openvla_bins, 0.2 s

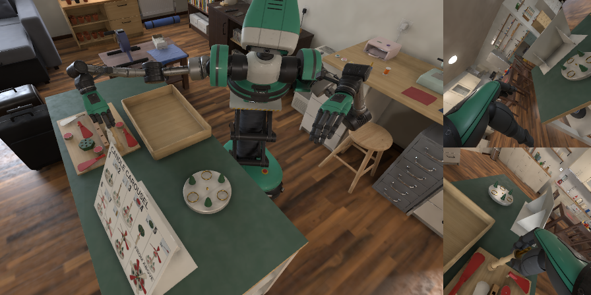R -457 -99 964, -2 67 74, 62 59 -52, 6, tips 15 37 124, 24 59 126, 6 56 125, -10 41 57, -22 41 51. L 318 -41 755, -11 92 39, 69 -21 69, 96, tips 15 12 123, 21 -106 124, 4 -106 125, -13 -107 122, -28 -104 102. Base. Camera 834, 2 -67 -74

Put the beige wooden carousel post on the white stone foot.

128 125 124 128 128 128 0 127 127 128 128 128 128 128 128 128 128 129 128 128 129 127 128 128 128 128 128 128 255 128 128 128 128 128 128 128 128 128 128 128 128 128 128 128 128 128 128
